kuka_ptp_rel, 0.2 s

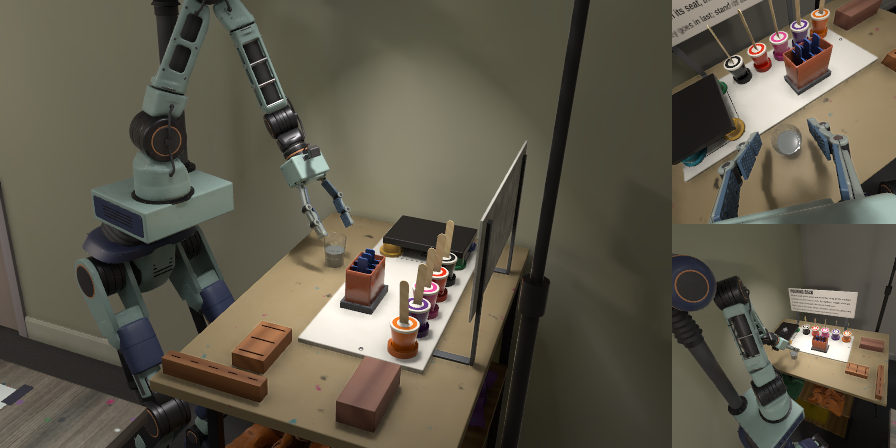R joints -74 18 -23 143 -98 25 149, 386 221 107, 64 -3 -77, -5 -100 0, 80. Torso joints 328. Base. Camera 1317 -922 775, -57 71 -41, 77 64 2

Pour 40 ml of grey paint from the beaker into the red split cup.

PTP_REL {A1 0.15, A2 0.53, A3 0.15, A4 0.01, A5 -0.96, A6 -0.05, A7 1.18}
